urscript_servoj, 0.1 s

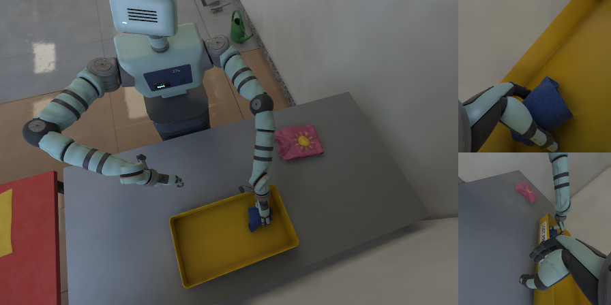R joints 99 64 -94 103 122 -41 -11, 513 -107 132, 0 1 -100, 34 94 1, 34, tips 12 16 104, 18 62 105, 4 63 105. L joints 95 37 -118 50 92 -27 61, 733 218 29, 8 0 -100, -100 0 -8, 81, tips 13 10 103, 18 -88 104, 3 -88 105. Torso joints 214. Base. Camera 785 12 998, -36 16 -92, 31 95 4
servoj([1.7214, 1.1200, -1.6445, 1.8001, 2.1373, -0.7193, -0.1979]) # right
rq_move(148) # right
set_thumb([0.012, 0.016, 0.104]) # right
set_index([0.018, 0.062, 0.105]) # right
set_middle([0.004, 0.063, 0.105]) # right
servoj([1.6667, 0.6453, -2.0533, 0.8757, 1.6026, -0.4794, 1.0602]) # left
rq_move(0) # left
set_thumb([0.013, 0.010, 0.103]) # left
set_index([0.018, -0.088, 0.104]) # left
set_middle([0.003, -0.088, 0.105]) # left
set_torso([0.214])
set_base([0.000, 0.000, 0.0000])

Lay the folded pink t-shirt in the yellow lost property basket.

set_index([0.018, 0.061, 0.105]) # right
servoj([1.6918, 0.6638, -2.0677, 0.9086, 1.5929, -0.4759, 1.0846]) # left
set_middle([0.003, -0.090, 0.105]) # left
set_base([0.000, 0.000, 0.0002])
